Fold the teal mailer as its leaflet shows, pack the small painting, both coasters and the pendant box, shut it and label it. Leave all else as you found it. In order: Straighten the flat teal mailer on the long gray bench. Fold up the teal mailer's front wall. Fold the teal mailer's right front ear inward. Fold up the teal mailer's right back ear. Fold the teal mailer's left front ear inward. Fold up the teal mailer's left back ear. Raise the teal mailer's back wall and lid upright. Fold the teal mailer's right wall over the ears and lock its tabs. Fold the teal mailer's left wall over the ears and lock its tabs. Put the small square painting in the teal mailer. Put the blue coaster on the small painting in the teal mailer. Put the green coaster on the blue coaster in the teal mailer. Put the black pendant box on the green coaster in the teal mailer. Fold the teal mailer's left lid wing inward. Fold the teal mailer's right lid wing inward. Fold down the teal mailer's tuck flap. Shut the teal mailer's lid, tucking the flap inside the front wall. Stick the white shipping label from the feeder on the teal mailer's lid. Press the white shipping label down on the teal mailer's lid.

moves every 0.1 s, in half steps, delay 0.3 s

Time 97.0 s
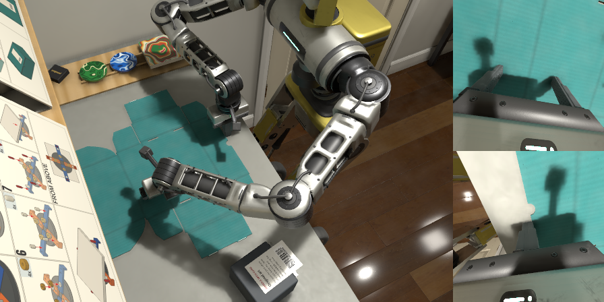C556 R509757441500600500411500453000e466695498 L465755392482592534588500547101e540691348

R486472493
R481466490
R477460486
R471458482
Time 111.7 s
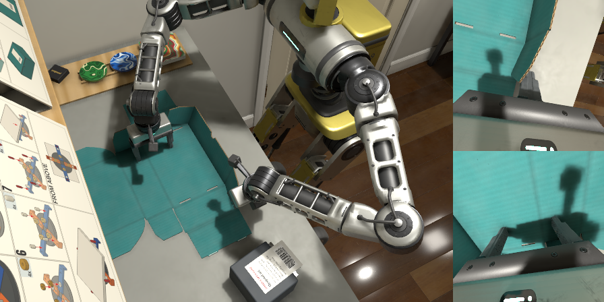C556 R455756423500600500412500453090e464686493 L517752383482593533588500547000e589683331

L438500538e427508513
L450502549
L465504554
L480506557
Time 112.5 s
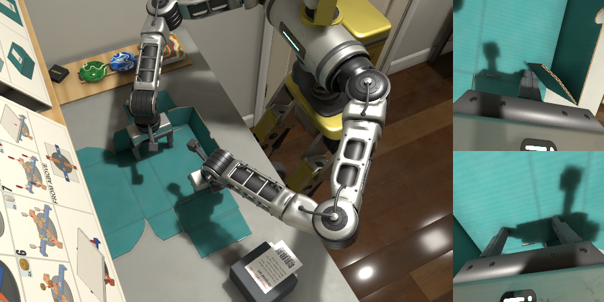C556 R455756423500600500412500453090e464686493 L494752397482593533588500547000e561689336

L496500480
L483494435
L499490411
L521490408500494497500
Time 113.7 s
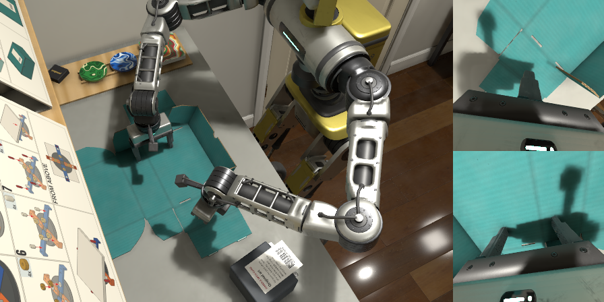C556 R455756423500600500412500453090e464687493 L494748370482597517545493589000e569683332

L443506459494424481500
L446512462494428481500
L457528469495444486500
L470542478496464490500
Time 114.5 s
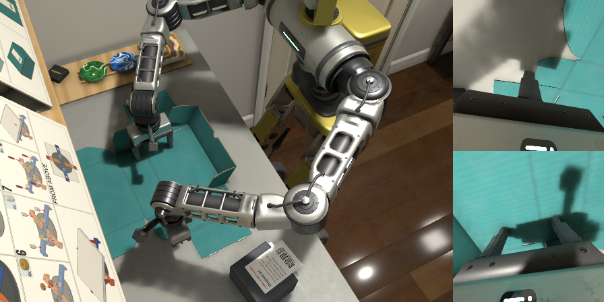C556 R455756423500600500412500453090e464686493 L476754354500600500454500589000e546685342

L491504511
L491502508
L491496508
L491488511
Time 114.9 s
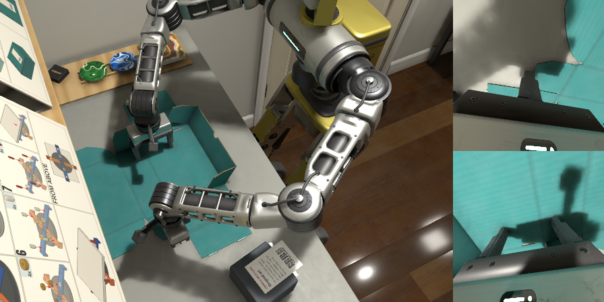C556 R455756423500600500412500453090e464686493 L475757355500600499452501588000e544687343

L491480511
L489474515
L487468519
L484466524
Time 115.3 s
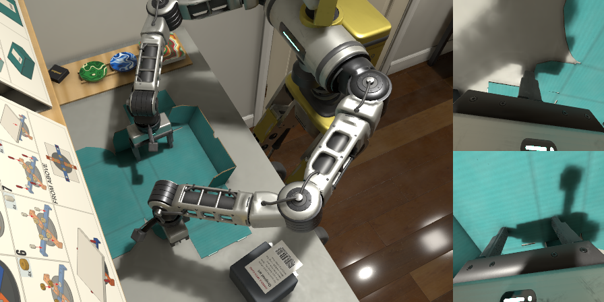C556 R455756423500600500412500453090e464686493 L475755356501600499452502588000e543686344

L481464530
L476466537
L474472544
L471478549
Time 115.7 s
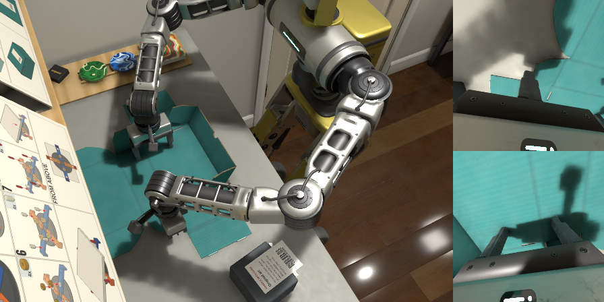C556 R455756423500600500412500453090e464686493 L474747358501600498452502588000e543683343

L468488552
L469500553504502502500
L469512553515502508500e485504513
L468522552525500513500e497516505
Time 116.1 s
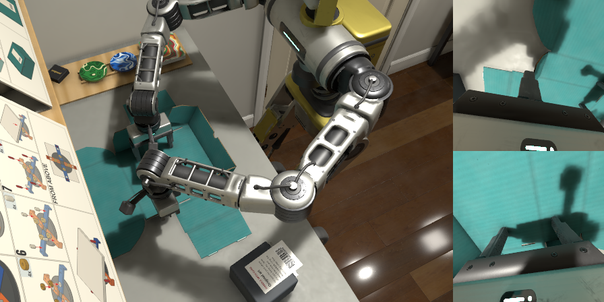C556 R455756423500600500412500453090e464687493 L469739366500600499452501588000e538680346

L471534546518500508500
L474542544
L478550535
L484554524
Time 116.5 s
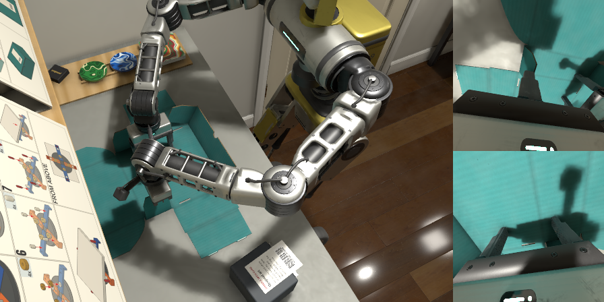C556 R455756423500600500412500453090e464687493 L463740378494599511453487587000e534681349

L488548516
L491534511
L495520504
hold
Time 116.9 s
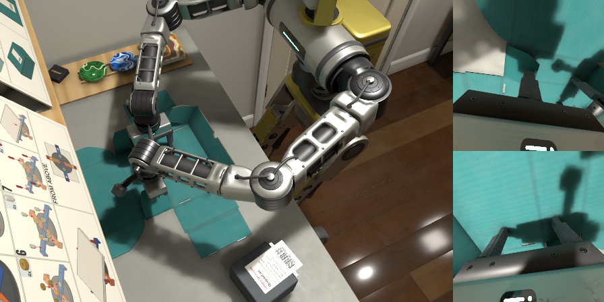C556 R455756423500600500412500453090e464686493 L459749385493599512453487587000e530686355

L497504500
hold
L499498498
L502468490
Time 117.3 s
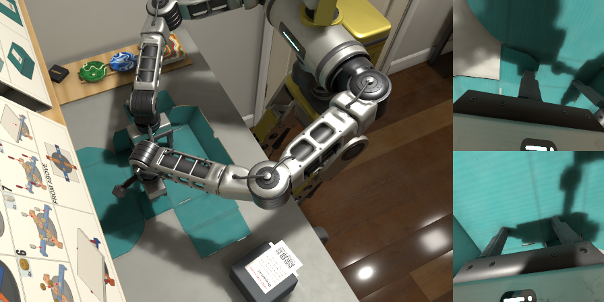C556 R455756423500600500412500453090e464686493 L458752387493599512453487587000e529688357

L509438479
L520432456
L531442436499500498500e540464455
L537460423488500492500e529466467
L536478426477500486500e518472481
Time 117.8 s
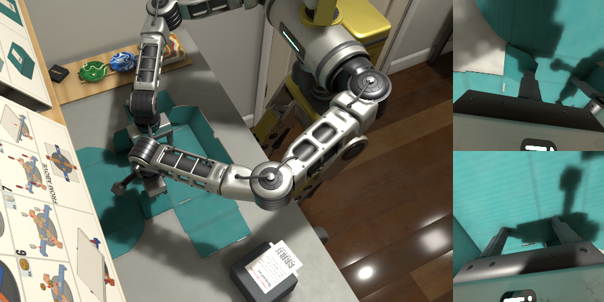C556 R455756423500600500412500453090e464686493 L459745384493599511453487587000e531685354

L522492455482500489500e505480493
L506500482e503490497
Le498502501
hold
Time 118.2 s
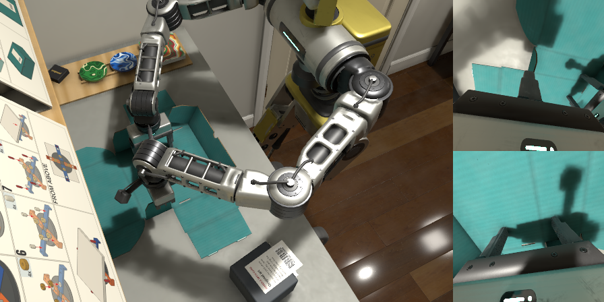C556 R455756423500600500412500453090e464686493 L467735370498600503453497588000e537678347

hold
hold
hold
L494504500
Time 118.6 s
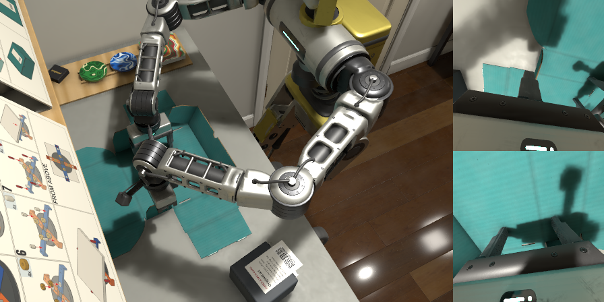C556 R455756423500600500412500453090e464686493 L469735367500600500453500588000e537677347

L493506498
hold
hold
R500524500 L492494507506534498540
R502512496499500498490 L486486515510566496540
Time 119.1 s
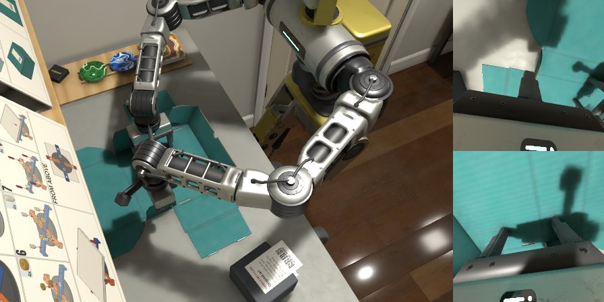C556 R455756423500600500412500453090e464686493 L468735367500600500453500588000e537677347

R521488484490500495500 L485484519510578496540
R547462469484500490500 L487490519510578496540
R572454458480500489500e498490504 L493504514510578496540e478496517
R586472452481500490500e500498494 L498522507510578496531
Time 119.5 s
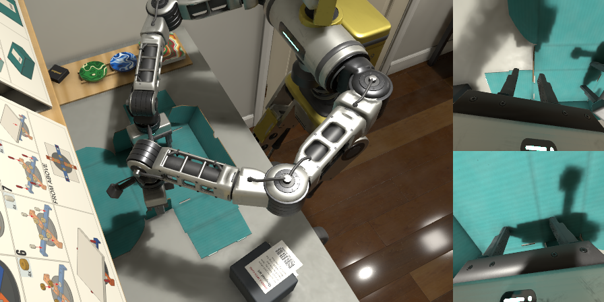C556 R456756422501600499412500453080e464686493 L466733370502600504483496598051e535677348

R580506454485500492500 L500530503511578498500
R565530465489500494500 L504532502511580498500
R537534481 L504530502510580496500
R510528494 L503530500510574496500
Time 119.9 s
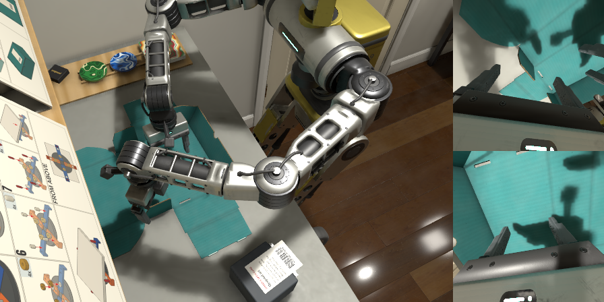C556 R472749413508599485412500453080e464686493 L465735372509599509540488591110e531677352

R500524500 L503530500509554498500
R500520500 L502530499504530499500
R500524500 L500530500500512500500
R500532500 L501528502
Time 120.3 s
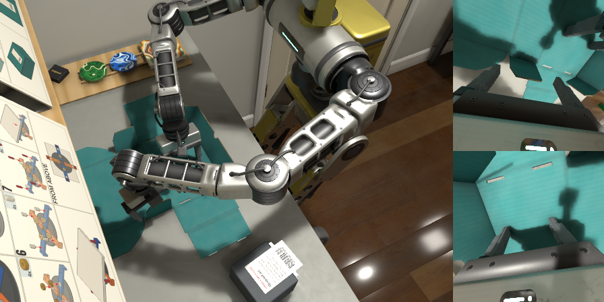C556 R478756409510598482412500453080e465690490 L466741372517598511582480554110e528681357

R500534500 L512514505500500500500
L525498510e520494474
L526480512
L526468515
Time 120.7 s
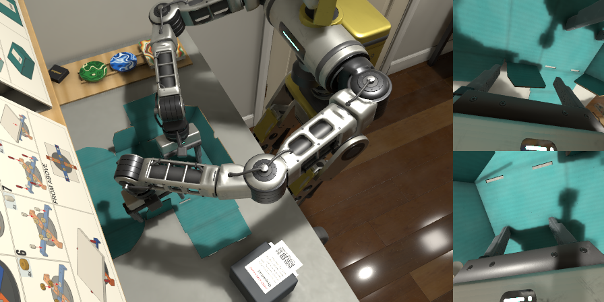C556 R478756409510598482412500453080e466691490 L467747373518598510586479546110e527684358

L536466519
L545470524
L553478528503502492500
L555484529505502490500
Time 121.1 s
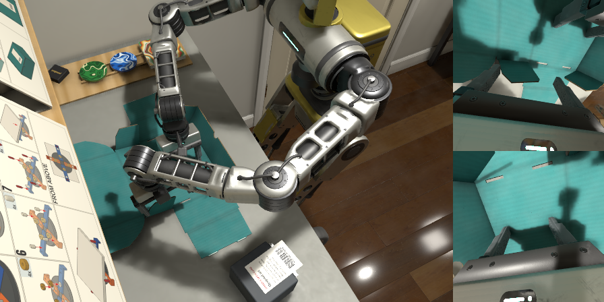C556 R478756409510598482412500453080e466691490 L472741376516598509587482547110e531682353

L556496528507500486500
L552504526508500485500
L547514523508500485500
L541520520e512506492
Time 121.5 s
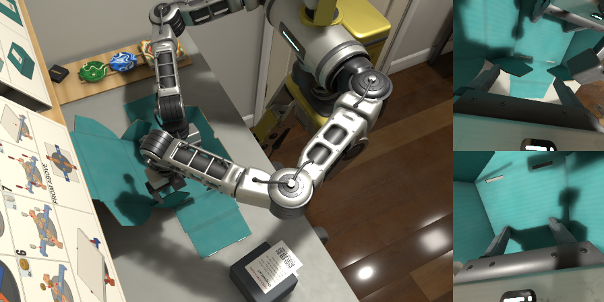C556 R478756409510598482412500453080e466691490 L481734381516598509587481546110e537679347

L533526516500502497500
L523530512495502507500
L514532507495500510500
L506528500497500505488
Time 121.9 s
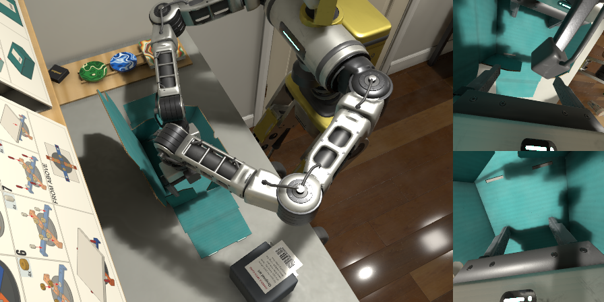C556 R478756409510598482412500453080e466691490 L490734386519597511586478546110e541679344

L497528497498500501500
L493526495500500500481
L493530495498500504500
L493530495495502507486
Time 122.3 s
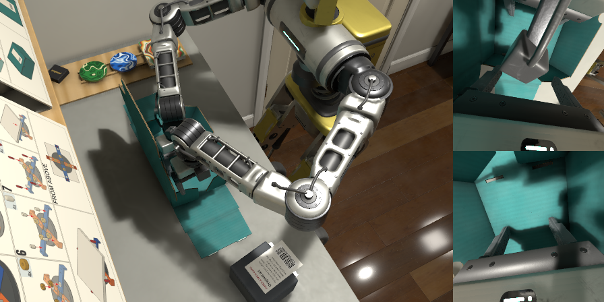C556 R478756409510598482412500453080e466691490 L492736387510599506588489547097e545680341

L492536494492502509500
L495534497495500510500
L497534497497500505500
hold
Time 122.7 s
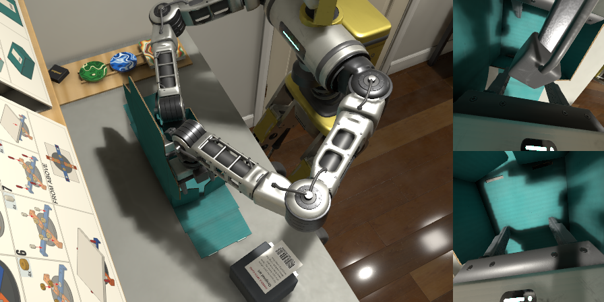C556 R478756409510598482412500453080e466691490 L490738385504600502588496547066e545680341

hold
hold
R499526498
R497514500500504500460
